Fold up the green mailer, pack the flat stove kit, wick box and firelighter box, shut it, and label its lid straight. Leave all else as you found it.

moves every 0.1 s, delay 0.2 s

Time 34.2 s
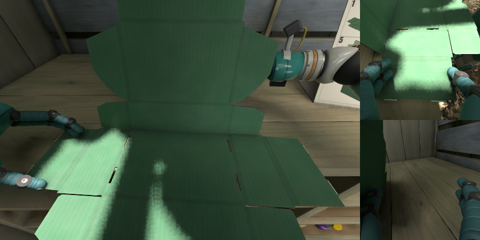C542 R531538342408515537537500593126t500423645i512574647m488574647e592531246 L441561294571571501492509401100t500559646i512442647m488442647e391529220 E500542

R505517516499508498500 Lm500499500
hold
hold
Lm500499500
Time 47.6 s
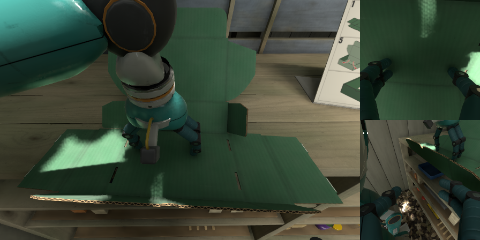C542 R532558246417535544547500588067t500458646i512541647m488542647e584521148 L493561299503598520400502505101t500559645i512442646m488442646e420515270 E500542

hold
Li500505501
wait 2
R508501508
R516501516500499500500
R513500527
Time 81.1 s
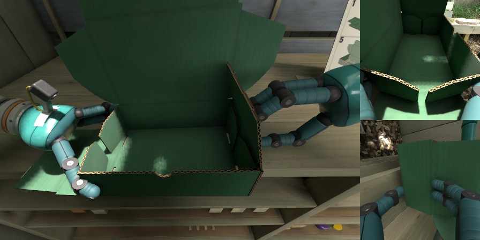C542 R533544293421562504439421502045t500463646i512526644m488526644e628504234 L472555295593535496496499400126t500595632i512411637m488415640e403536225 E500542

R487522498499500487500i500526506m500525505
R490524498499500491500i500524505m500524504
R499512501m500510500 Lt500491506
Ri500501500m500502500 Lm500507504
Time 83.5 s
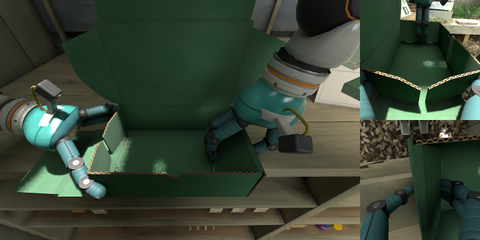C542 R529559293484599501401484505046t500481646i512543647m488544646e607502265 L475555295594535496496499400126t500593634i512412638m488416640e404537225 E500542

R506499499500500513500t500506500i500500499m500499500
R506499500501500514500t500508497i500493500m500493500
R506500500501500515500t500515492i500485499m500484499 Li500506503
R505500500501500513500t500521487i500477497m500476497
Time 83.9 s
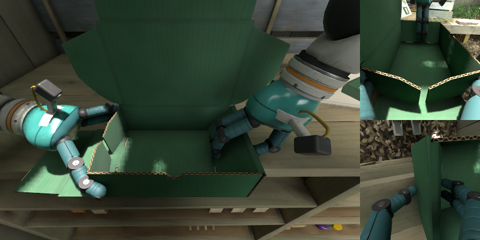C542 R530559292472596501404472505041t500487646i512545647m488546646e614503259 L475555295594535496496500400126t500593634i512412638m488416641e404537225 E500542

R504500500501500510500t500517490
Rt500516492i500482496m500481496 Lt500492505
R500500501500500499500t500515493
R498500501500500491500i500482496m500481496
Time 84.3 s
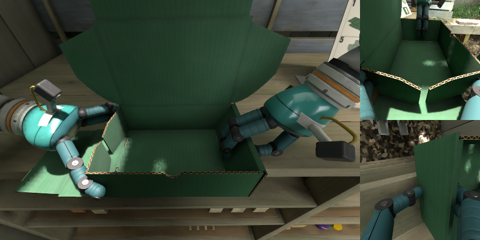C542 R532560292455589502411455504021t500497641i512535646m488536646e620503250 L475555295594535496496500400126t500593634i512413638m488417641e404537225 E500542

R496502500499500485500
R496502500499500482500t500517492i500482496m500481496
R497502500499500481500t500519490
R497503500499500482500
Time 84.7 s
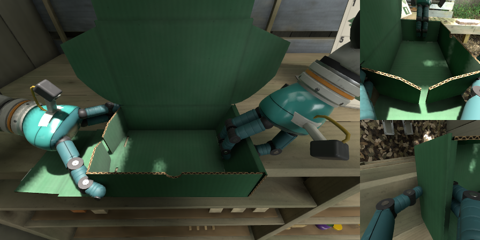C542 R532560292465594502406465504020t500496643i512533646m488534646e617503255 L475555295594535496496500400126t500593634i512413638m488417641e404537225 E500542

R497504500499501483500t500521487m500484497
R499505500499501488500t500522487i500486498m500485498
R500506500
hold
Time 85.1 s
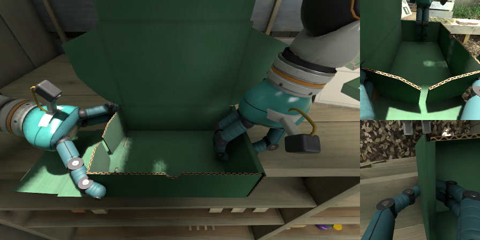C542 R531559293489599501401489505020t500494645i512531644m488532645e607502266 L475555295594535496496500400126t500593634i512413638m488417641e404537225 E500542

hold
R502505499499500505500
R503503499500500512500
R504502499500500515500
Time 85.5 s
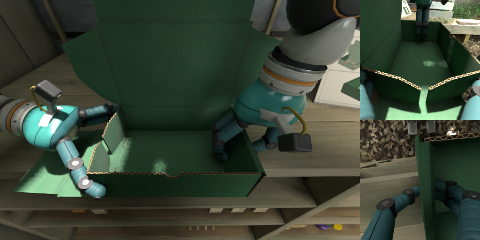C542 R531559293492600501400492505020t500494645i512531644m488532645e605502267 L475555295594535496496500400126t500593634i512413638m488417641e404537225 E500542

R503501499500500515500
R503500500501500516500
R503499500501500516500i500483497m500482496
R502499500501500514500t500518490i500482496m500481496
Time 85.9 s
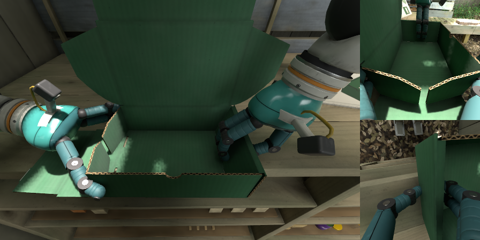C542 R532560292473596501404473505020t500497644i512533646m488534646e614502258 L475555295594535496496500400126t500593634i512413638m488417641e404537225 E500542

R501499500501500511500t500516491i500480495m500479495
R500499500501500505500
R499500501500500498500
R497501500499500490500
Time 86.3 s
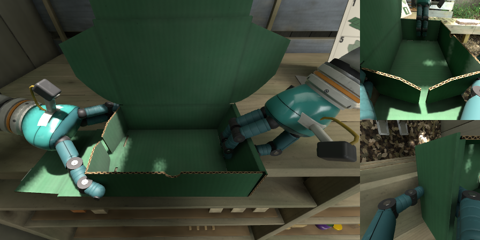C542 R532559292455589502411455504017t500499642i512533647m488534647e621503250 L474555295594535496496500400126t500593634i512413638m488417641e404537225 E500542

R496502500499500485500
R495502500499500482500
R496502500499500481500i500485497m500484496
R497503500499500482500
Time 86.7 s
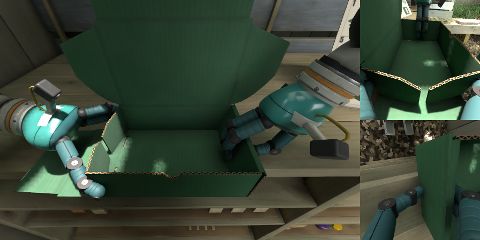C542 R532560292466594502406466504015t500498643i512530646m488531646e617502255 L474555295594535496496500400126t500593634i512413638m488417641e404537225 E500542

R497504500499501484500t500519489i500488498m500487497
R498505500499501489500
hold
hold
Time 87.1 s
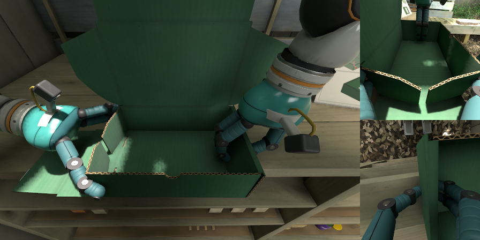C542 R531560293489599501401489505015t500496644i512528645m488529645e607502266 L474555295594535496496500400126t500593634i512413638m488417641e404537225 E500542

R501504499500500505500
R503502499500500512500
R503502499500500515500
R503501500501500516500
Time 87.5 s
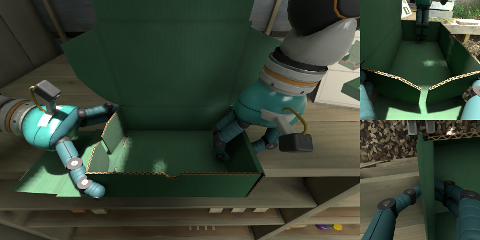C542 R531560293489599501401489505015t500496644i512528645m488529644e607502266 L474555295594535496496500400126t500593634i512413638m488416641e404537225 E500542

R503500500501500516500t500521488i500485496m500484496
R502499500501500516500
R502499500501500514500t500518490i500483495m500482495
R501499500501500511500e511497486
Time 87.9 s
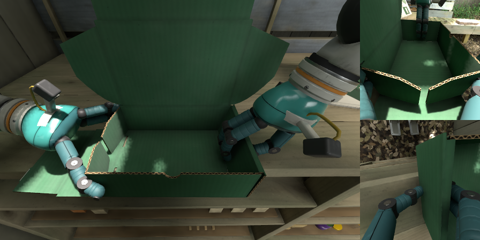C542 R532560292467594502406467505014t500499643i512530646m488531646e617502256 L474555295594535496496500400126t500593634i512413638m488417641e404536225 E500542

R500499500500500505500t500515492m500482495 Li500505503
R498499500500500499500
R496501500499500491500
R495502500499500486500
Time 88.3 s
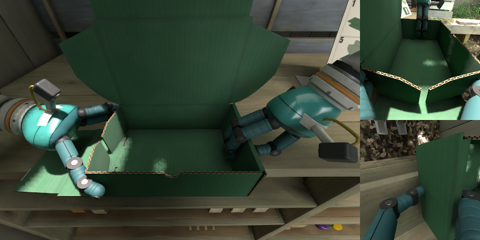C542 R533560293455589503411455504011t500501642i512528646m488529646e621502250 L474555295594535496496500400126t500593634i512413638m488417641e404537225 E500542

R495502500499500483500
R495501500499500482500t500516491i500488497m500487496
R495501500499500482500
R496503500499500484500
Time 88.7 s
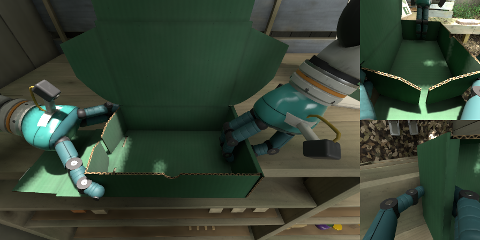C542 R532560293472596502404472504008t500500643i512525645m488526645e615501258 L474555295594535496496500400126t500593634i512413638m488416641e404537225 E500542

R497504500499501489500t500518489i500491497m500490497
hold
R499504500500500499500
hold
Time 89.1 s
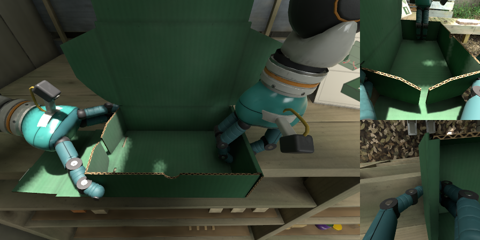C542 R531560293493600501400493505007t500499644i512523644m488524644e606501267 L474556295594535496496500400126t500593634i512413638m488416641e404537225 E500542

R499504500500500500500
R499503500500500506500
R501501500500500512500
R502500499501500516500
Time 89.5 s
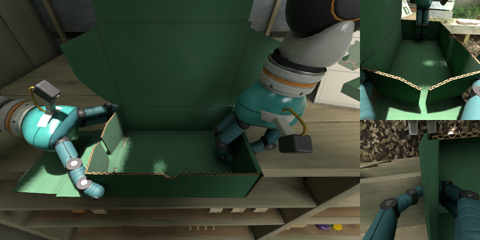C542 R531560293493600501400493505007t500499644i512524644m488525643e606501267 L474556295594535496496500400126t500593634i512413638m488416641e404537225 E500542

R502500499501500517500
R501499500501500517500
R501498500501500516500t500518490i500488497m500487497
R501499500501500514500t500517491
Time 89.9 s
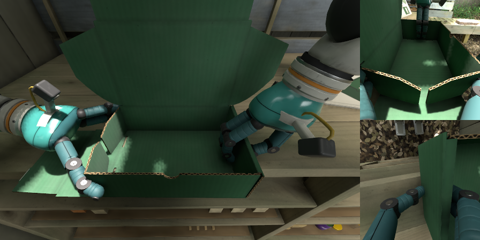C542 R532560292473596502404473505006t500501643i512524644m488525644e615501258 L474555295594535496496500400126t500593634i512413638m488416641e404536225 E500542

R500499500500500511500
R499499501500500506500t500516491
R498498501500500500500t500517490
R496500500500500492500
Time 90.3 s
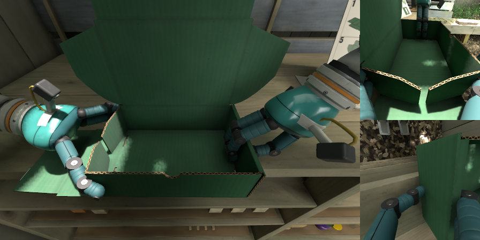C542 R533560292456590502410456504005t500501644i512523645m488524645e621502251 L474555295594535496496500400126t500593634i512413638m488417641e404537225 E500542

R495501500499500486500t500519489
R495502500499500483500
R495501500499501483500
R495502500499501483500
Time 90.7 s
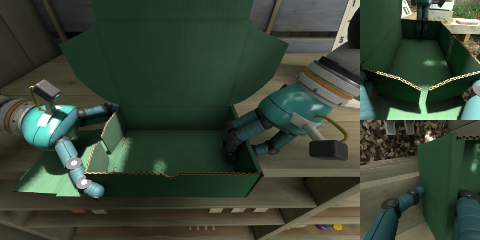C542 R532560293467594502406467504005t500501644i512523645m488524645e617501256 L474555295594535496496500400126t500593634i512413638m488416641e404537225 E500542

R495503500499500484500
R496503500499500490500
R497504500500500496500t500518490i500491498
hold
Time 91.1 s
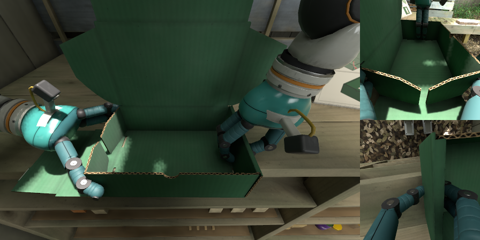C542 R532560293490600501401490505004t500501644i512522644m488523644e607501266 L474555295594535496496500400126t500593634i512413638m488416641e404537225 E500542

Rt500519488m500490498
Rt500515491i500494498m500493498 Lt500494504i500504502m500506503
Rt500505498i500498500m500497500 Lt500498501i500501501m500502501
Rt500499500i500501500m500501500 L503499500t500501499i500499499m500499499
Rt500498500i500502500m500502500 Lt500502498i500498498m500498498
Rt500498499i500504500m500504500 Lt500503498i500498498m500498498
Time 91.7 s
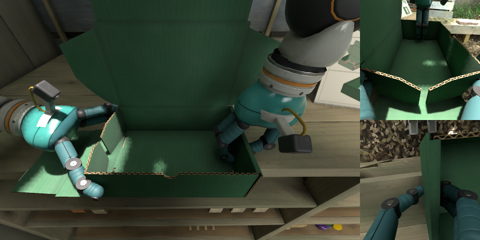C542 R531560293493600501400493505005t500500645i512522644m488523644e606501267 L474555295594535496496500400126t500594633i512412638m488415640e404537225 E500542

Rt500497499i500504500m500504500 Lm500498499
Rt500483500i500508502m500508502 Lt500501499
R501501499t500476500i500506502m500506502
Rt500482500i500503502m500503502
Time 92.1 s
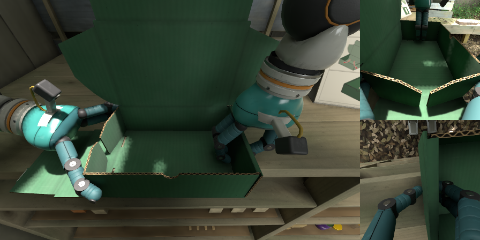C542 R531561293493600501400493505014t500495645i512526644m488526644e605501267 L475555295594535496496500400126t500597631i512409636m488413638e404537225 E500542

Rt500492500i500498501m500498501
Rt500499501i500495501m500496501 Lt500498502i500499499m500496496
Ri500494500m500494500 Lt500497503
Rt500501500i500495500m500494500 Lm500496497
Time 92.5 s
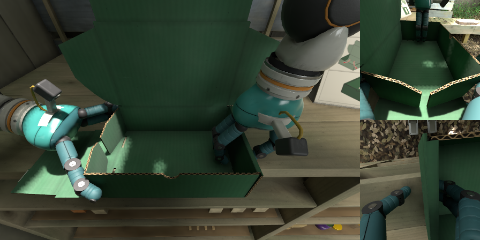C542 R531561293494600501400494505037t500475645i512529646m488530646e605501267 L475555295594535496496500400126t500597631i512409635m488412638e404537225 E500542

Lt500497502m500498499
R500498500500500501500
R500488502500499506500
R499477503500498511500 L498500500
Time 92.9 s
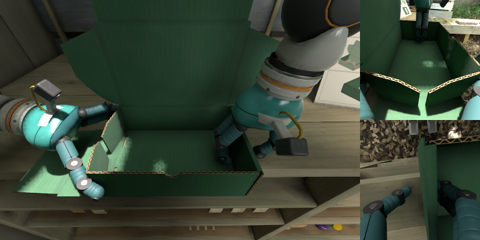C542 R531561293494600501400494505031t500476645i512524646m488524646e605501267 L475555295594535496496500400126t500594633i512409635m488408635e404537225 E500542

R499470505500497515500 L485499499500499500500
R500467505500497516500 L471498498500498500500
R503469504500498513500 L464497498500497500500
R506476502500499508500 L467498498500497500500
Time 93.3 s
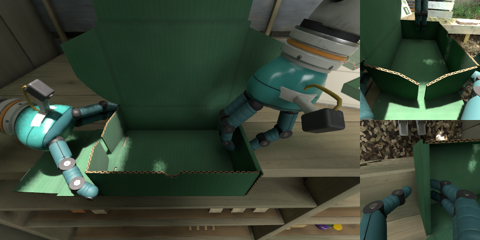C542 R530551294477597501403477502030t500476645i512523646m488523646e611498264 L470555295594535497497500400126t500593634i512409635m488408635e403536224 E500542

R509490501500499504500 L480499499
R510503500
R508513500
R503516500
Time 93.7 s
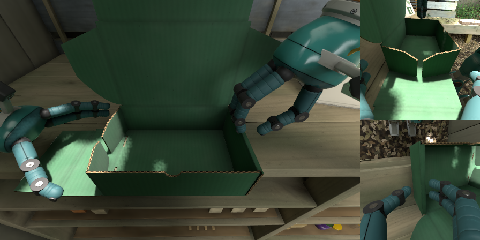C542 R533543295467594500406467500030t500476645i512523646m488523646e618493260 L459554295594535500500500400126t500593634i512409635m488408635e398534221 E500542

R500512500
hold
Ri500497500m500497500
Ri500499500m500499500
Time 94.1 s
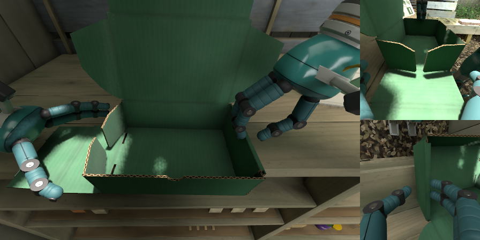C542 R534547295466594500406466500031t500476645i512525646m488525646e619495258 L459554294594535500500500400126t500593634i512409635m488408635e398534221 E500542

hold
R500500500
L500500500
L500500499
hold
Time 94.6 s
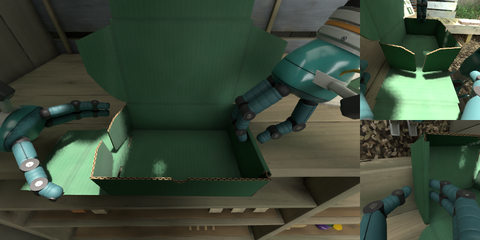C542 R534548295467594500406467500030t500476645i512523646m488523646e619495258 L459554295594535500500500400126t500593634i512409635m488408635e397534221 E500542

hold
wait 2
R500499500
R498491500500501500500
R498484501
